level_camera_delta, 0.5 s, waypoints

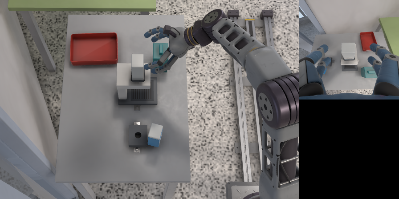R 23 1212 654, -76 65 0, 1 1 100, 99, tips 19 -58 147, 18 58 147, -18 58 147, -18 -57 147. Base. Camera 2292, 1 93 37, 100 -1 0

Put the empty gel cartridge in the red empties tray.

R494506497500500500493t500507500i500497500m500496500r500504500 B500500500
